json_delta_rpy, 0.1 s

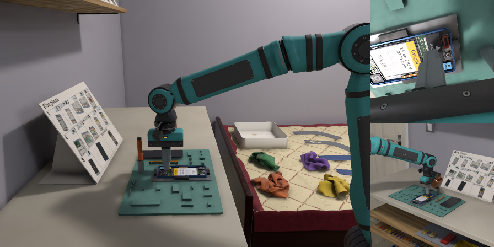R 682 -133 845, 0 0 -100, 100 9 0, 0. Base. Camera 538 821 1274, 8 -95 -29, -100 -8 -1

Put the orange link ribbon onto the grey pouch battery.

{"arm": {"position": {"x": -0.1, "y": -17.7, "z": 1.5}, "rotation": {"roll": 0.0, "pitch": 0.2, "yaw": 0.0}, "grip": 0.35}}
